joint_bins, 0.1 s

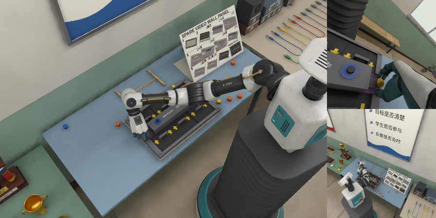R joints 38 30 56 60 -104 -97, 481 -392 55, 0 0 -100, 4 100 0, 30, tips 15 24 124, 23 69 125, 6 69 125, -10 40 66, -21 39 60. Torso joints 398. Base. Camera 711 329 1367, -24 -51 -82, -90 44 -1

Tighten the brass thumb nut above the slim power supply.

128 128 128 128 128 128 62 128 132 128 128 125 128 128 124 128 128 128 128 128 128 128 128 128 128 128
